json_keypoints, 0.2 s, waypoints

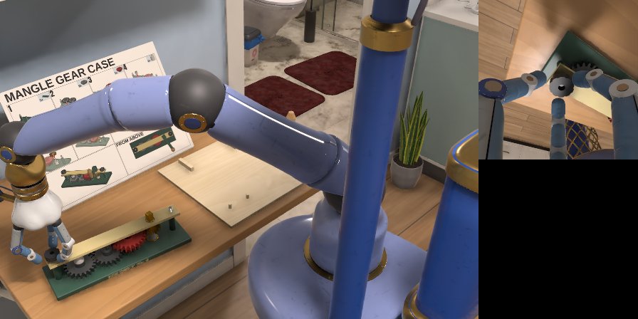R 433 435 89, 0 0 -100, -7 -100 0, 35, tips 0 -24 146, 22 14 146, -22 13 146. Base. Camera -393 658 843, 62 -53 -58, -66 -75 -1
{"arm": {"points": [433.1, 435.0, 209.3, 434.9, 462.6, 89.3, 430.8, 408.0, 89.2], "thumb": [0.0, -24.1, 146.1], "index": [21.7, 14.4, 145.9], "middle": [-22.4, 13.1, 146.5]}, "base": [0.0, 0.0, 0.000]}

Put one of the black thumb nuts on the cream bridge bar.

{"arm": {"points": [433.3, 435.4, 212.0, 421.2, 460.2, 92.0, 444.5, 410.8, 91.9], "thumb": [0.0, -24.2, 146.0], "index": [21.7, 13.4, 146.9], "middle": [-22.0, 13.1, 146.5]}, "base": [0.1, 0.1, 0.000]}
